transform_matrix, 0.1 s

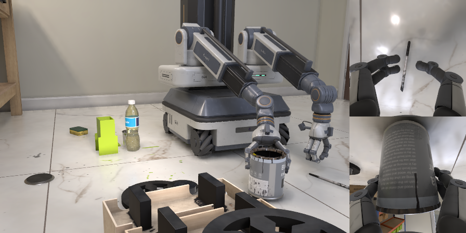R 648 -162 95, 65 -36 -67, 49 87 0, 101, tips 0 -61 146, 12 57 147, -12 56 147. L 593 97 64, 1 0 -100, -29 96 0, 29, tips 0 24 130, 12 -22 131, -12 -22 131. Camera 1467 -764 454, -93 32 -20, 33 94 0
right matrix: -0.586 0.488 0.647 0.648 0.325 0.873 -0.365 -0.162 -0.742 -0.004 -0.670 0.095; gripper: 0.101; thumb: 0.000 -0.061 0.146; index: 0.012 0.057 0.147; middle: -0.012 0.056 0.147
left matrix: -0.956 -0.292 0.010 0.593 -0.292 0.956 -0.001 0.097 -0.010 -0.004 -1.000 0.064; gripper: 0.029; thumb: 0.000 0.024 0.130; index: 0.012 -0.022 0.131; middle: -0.012 -0.022 0.131

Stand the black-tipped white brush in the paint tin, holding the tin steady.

right matrix: -0.586 0.487 0.647 0.647 0.325 0.873 -0.363 -0.161 -0.742 -0.003 -0.670 0.089; gripper: 0.086; thumb: 0.000 -0.028 0.146; index: 0.012 0.034 0.147; middle: -0.012 0.034 0.147
left matrix: -0.978 -0.207 0.009 0.593 -0.207 0.978 -0.002 0.097 -0.009 -0.004 -1.000 0.062
